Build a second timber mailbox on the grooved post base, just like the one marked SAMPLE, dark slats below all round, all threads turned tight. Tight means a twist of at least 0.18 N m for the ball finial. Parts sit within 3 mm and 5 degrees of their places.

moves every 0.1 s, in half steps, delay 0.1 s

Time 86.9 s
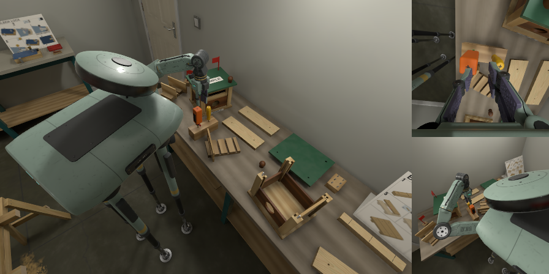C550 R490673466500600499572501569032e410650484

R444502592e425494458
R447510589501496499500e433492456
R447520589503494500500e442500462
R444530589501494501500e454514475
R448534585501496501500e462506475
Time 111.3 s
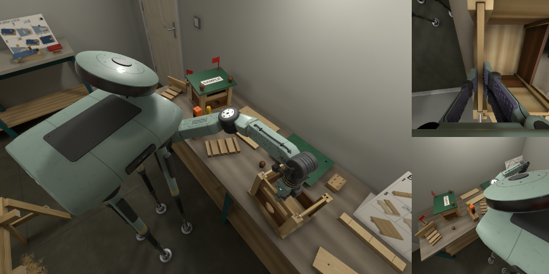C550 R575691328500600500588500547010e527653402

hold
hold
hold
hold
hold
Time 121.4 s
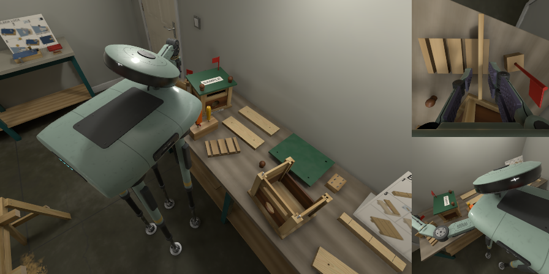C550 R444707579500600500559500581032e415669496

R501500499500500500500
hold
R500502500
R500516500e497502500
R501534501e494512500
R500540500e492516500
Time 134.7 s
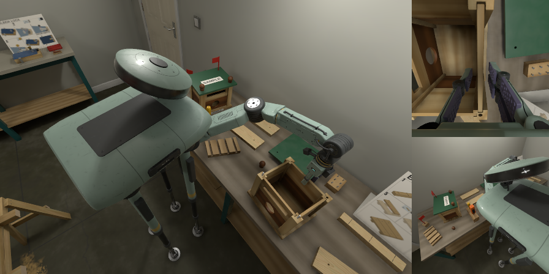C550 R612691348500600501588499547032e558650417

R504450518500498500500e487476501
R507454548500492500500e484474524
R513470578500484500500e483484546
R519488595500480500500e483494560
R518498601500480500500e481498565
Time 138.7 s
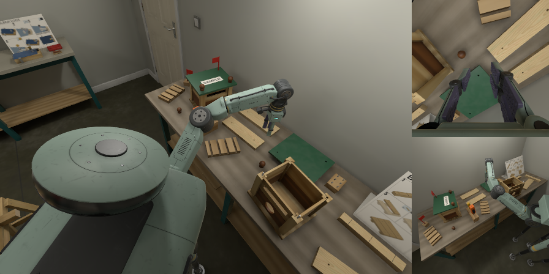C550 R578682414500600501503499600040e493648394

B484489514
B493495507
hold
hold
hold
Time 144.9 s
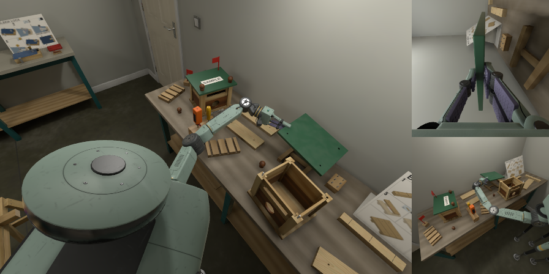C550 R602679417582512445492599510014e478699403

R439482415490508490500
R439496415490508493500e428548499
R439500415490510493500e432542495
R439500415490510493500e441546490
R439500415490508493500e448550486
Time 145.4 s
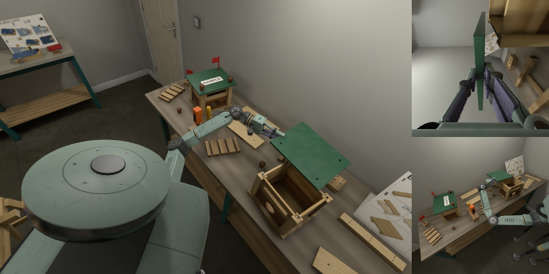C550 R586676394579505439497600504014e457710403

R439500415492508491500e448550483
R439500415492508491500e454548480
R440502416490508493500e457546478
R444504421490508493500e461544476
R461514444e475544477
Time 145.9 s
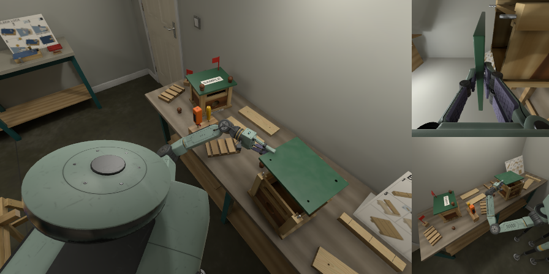C550 R569676370576498435501600498014e443721398

R480522473496504496500e489538480
R493518493e498528486
Re503518492
R500498500496500496500
hold
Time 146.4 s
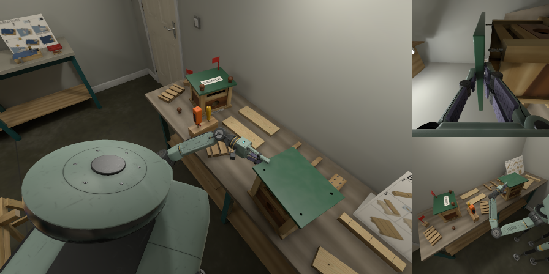C550 R565680364574497433501600497014e440725396

hold
R500500497495500494500
R500502497493500493500
R501502499
R500502500495498494500
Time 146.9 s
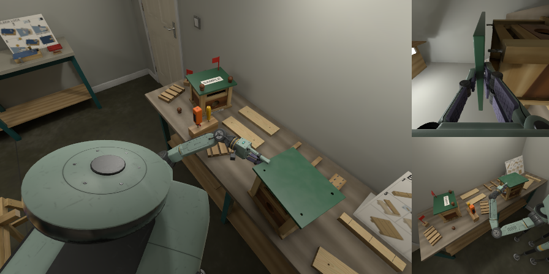C550 R565681364574495433503600496014e441727395

R500506500
R500510500
R500512500
R500510500
hold
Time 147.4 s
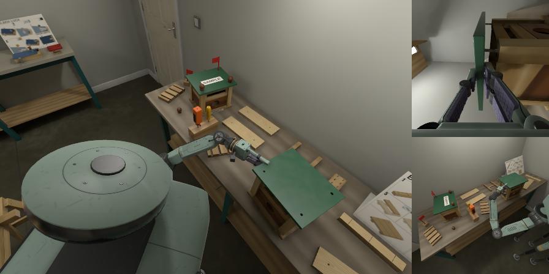C550 R565683364575494434504600495014e440730393

hold
hold
hold
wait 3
R500506500
R499514499
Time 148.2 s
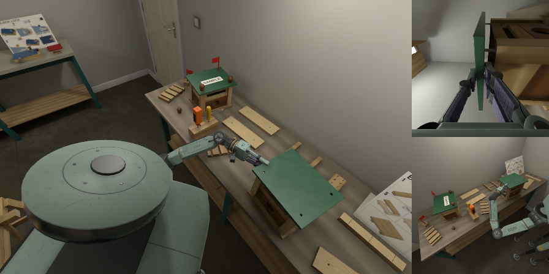C550 R565684364575494434504600495014e440730393

R499518499
R500516500
R500510500
hold
hold
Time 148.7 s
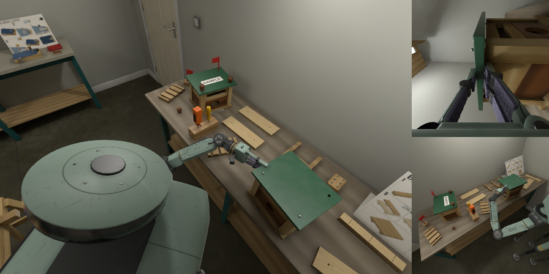C550 R565688364575493434504600495014e440733391

hold
R499498499500500500520
hold
R500500500
hold
hold
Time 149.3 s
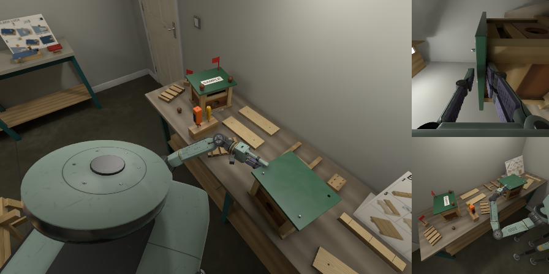C550 R565688364575494434504600495032e440733391

hold
R494500505
R484502515
R472502523500500500522
R467502529
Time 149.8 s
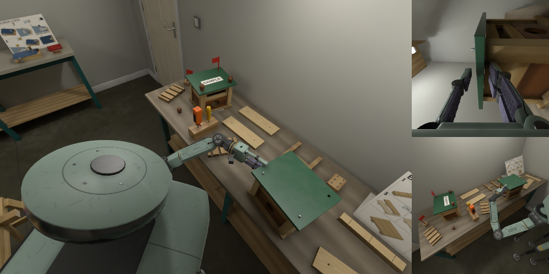C550 R563688366575493434504600495035e438734390

R469502529
R474502525
R481502515
hold
R499500501
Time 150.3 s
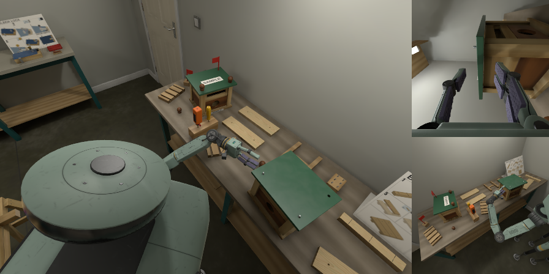C550 R556689372575493434504600495056e434736388

hold
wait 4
R501502501
hold
hold
hold
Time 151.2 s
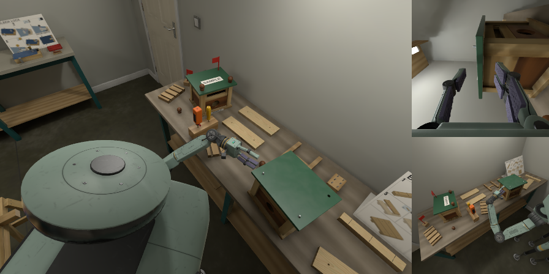C550 R556689373575493434504600495057e434736388

R495512510501502518500e482462519
R488528522503502541500
R478538540503498561500
R470544553502494572500
R461538564504488576500e465354533
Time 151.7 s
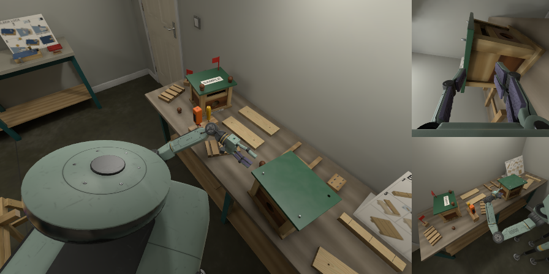C550 R552697381571525435463593496057e427714396

R453528569505480578500e472342523
R447516572505472575500e477344511
R443506573506466574500
R439492575508460570500
R434480573510456565500
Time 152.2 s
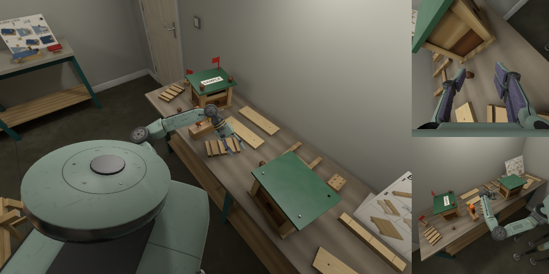C550 R537700401551573454415548480057e422674398

R430468569511452564500e506386475
R429458565513448560500e512420481
R433450558516446551500e515446486
R433442552518444549500e517452486
R435434542517444544500e518444481
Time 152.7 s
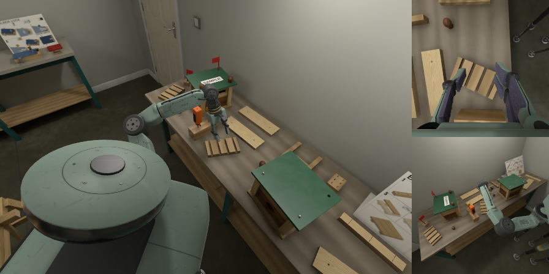C550 R517688418521596483421507439057e424652393

R441432534517446539500e518442478
R454444524516458529500e516458485
R469458513514470520500e512472489
R486480505507486510500e507482493
R497494503
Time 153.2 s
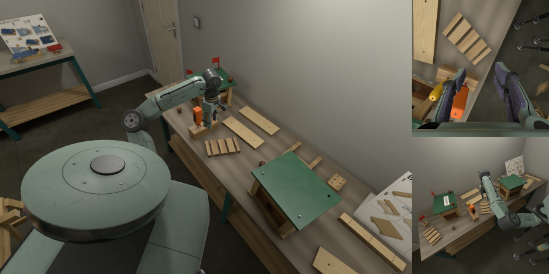C550 R506675424501600500447500415057e428641388

hold
R500502500500500500500
hold
B501501500
B509504499
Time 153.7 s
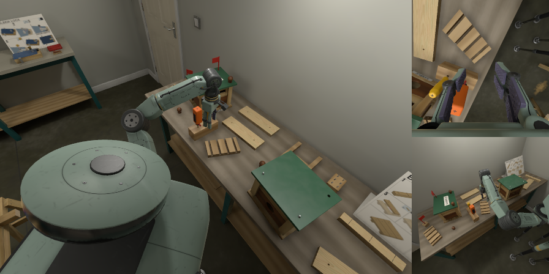C550 R506675424500600500447500415057e427641388

B523509498
B536514498
B545518497
B547519497
B542516497
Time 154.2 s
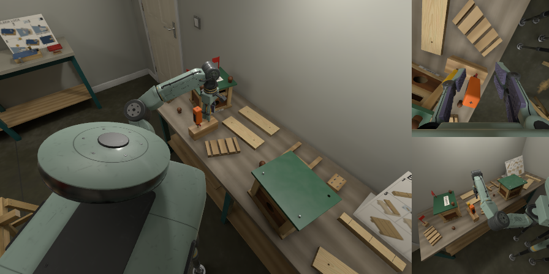C550 R505675444500600500446500416057e426641409

B530512498
B515506499
hold
hold
hold
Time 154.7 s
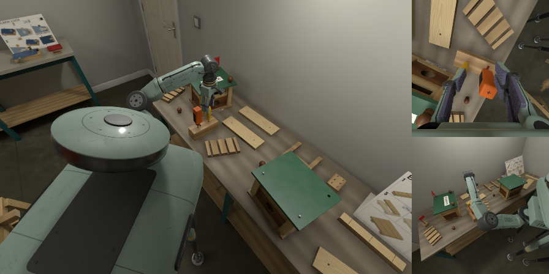C550 R504675452500600500446500416057e425641418

hold
hold
hold
R485498517500494500500
R468496536500486500500
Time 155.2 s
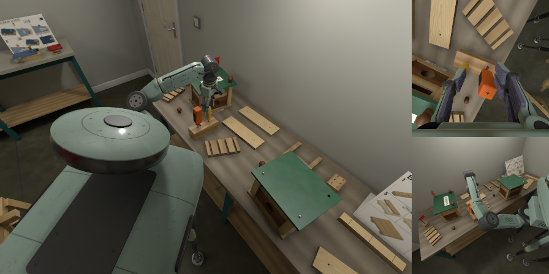C550 R503675453500600500447500415057e425641418

R452496554500478500500
R442498569500472500500
R433500577500470500500e489502497
R433502577500470500500e492502497
R433508577501470501500e496506501
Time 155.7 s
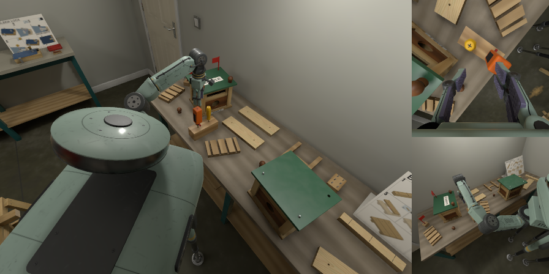C550 R487674472501600499470499405057e422643417

R439520572501472501500
R443540568501474501500
R444558564501474501500
R449566559503476500500
R452568557503478500500e491530511
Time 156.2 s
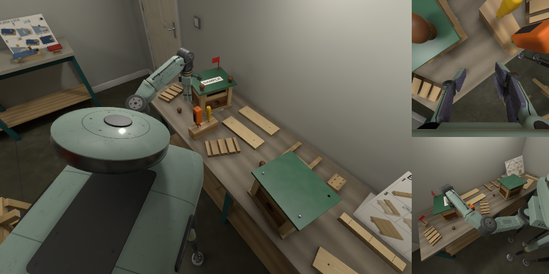C550 R471686490501600499495499400056e420650420

R453568555501478501500
R453568555501478501500
R452572557503478500500
R456572553501480499500
R462576547500482500500e509540516
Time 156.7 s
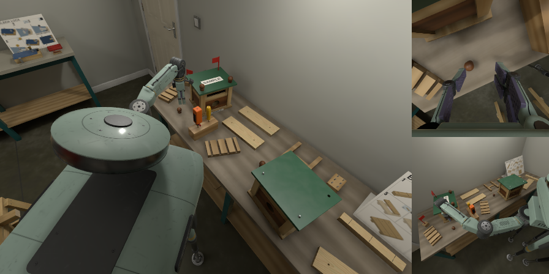C550 R458705505501600499516499401057e421661425

R468580539501486501500e507536513
R478568526501490501500
R490548515503494500500
R496524507
hold
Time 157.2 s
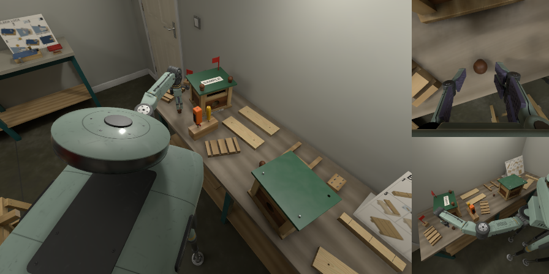C550 R452721512500600500524500403057e421668427

hold
hold
hold
hold
R500522497
R499544496
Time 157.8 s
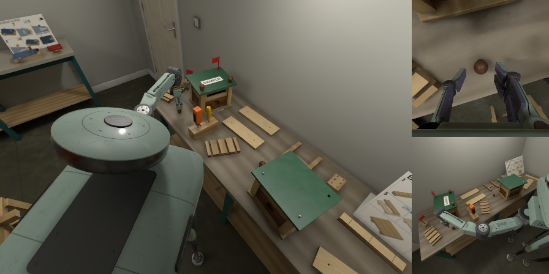C550 R452723511500600500524500403057e421669427

R499552499
R499546499
R500526500
hold
R500500500
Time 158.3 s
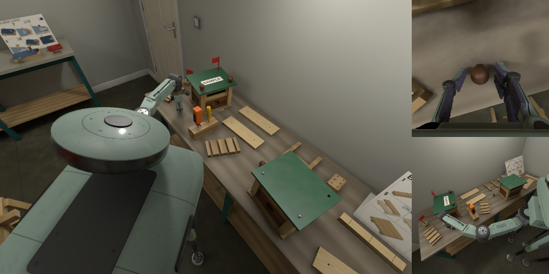C550 R452732511500600500524500403057e419674427

R500500500499500501460
R500500500499500501460
R500500500500500500460
R500500500500500500460
R500500500500500500460
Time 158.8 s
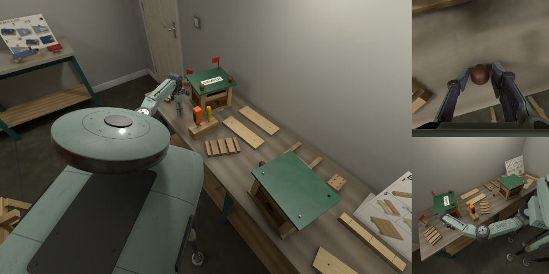C550 R452732511500600500524500403036e419674427

R500500500500500500464
Re500494500
hold
R500496500
R501476499
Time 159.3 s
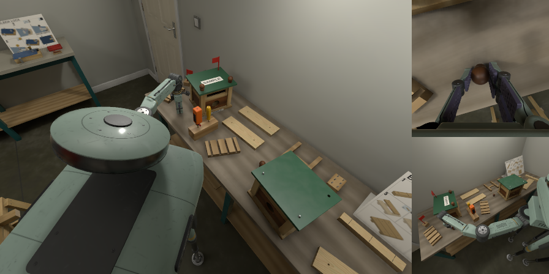C550 R452732511500600500524500403033e419673427

R503448494
R512424483500504500500
R521408472500508500500e496446484
R526406464500510500500
R529408458500512500500
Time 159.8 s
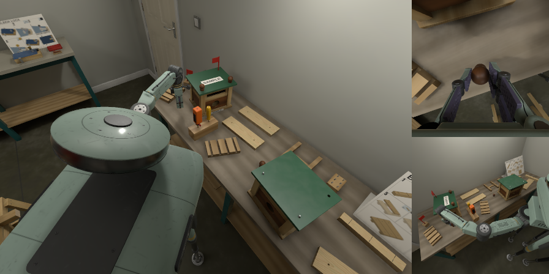C550 R456711506500600500519500402033e418662424

R534412451497514500500
R537420446497514500500e498452480
R541418442499516499500
R541420442499516499500
R541420442497516500500
